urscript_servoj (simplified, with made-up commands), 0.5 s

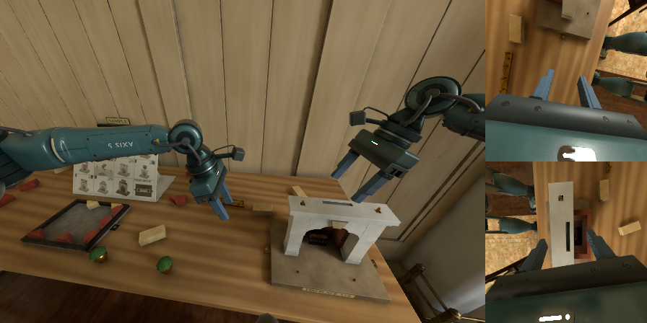R joints 106 55 -90 99 -59 88 -54, 444 -196 286, -7 39 -92, 98 18 0, 74. L joints 102 45 -96 113 -73 71 -24, 409 92 208, 0 -34 -94, -100 0 0, 45. Torso joints 332. Base. Camera 118 11 532, 85 11 -52, 13 -99 0
right: servoj([1.8539, 0.9565, -1.5663, 1.7205, -1.0372, 1.5338, -0.9341])
right: rq_move(84)
left: servoj([1.7865, 0.7819, -1.6724, 1.9767, -1.2740, 1.2396, -0.4112])
left: rq_move(151)
set_torso([0.332])
set_base([0.000, 0.000, 0.0000])

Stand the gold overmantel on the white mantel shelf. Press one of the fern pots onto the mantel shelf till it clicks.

right: servoj([1.8218, 0.8781, -1.5566, 1.6294, -1.0187, 1.5401, -1.0124])
set_base([0.000, 0.000, -0.0001])
